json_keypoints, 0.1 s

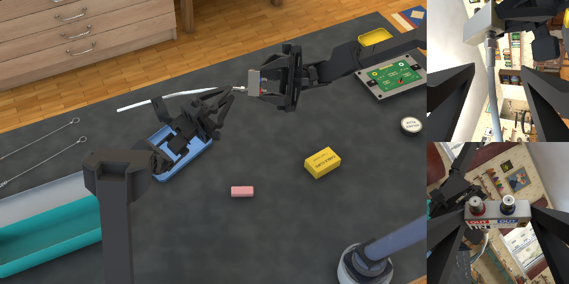R 398 5 207, -5 93 37, 42 -31 85, 54. L 423 67 182, 24 -93 28, 20 -24 -95, 42. Camera -284 455 1007, 57 -28 -77, -48 -88 -4
{"right": {"points": [404.5, -106.1, 163.0, 383.0, 17.0, 175.2, 413.9, -6.2, 238.5]}, "left": {"points": [394.8, 179.0, 148.5, 429.3, 60.0, 152.5, 417.1, 74.7, 211.6]}}

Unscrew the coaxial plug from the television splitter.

{"right": {"points": [400.1, -102.6, 163.6, 382.5, 17.6, 189.4, 413.1, -5.9, 240.5]}, "left": {"points": [380.4, 171.9, 149.2, 417.4, 56.8, 169.3, 405.7, 71.9, 215.5]}}
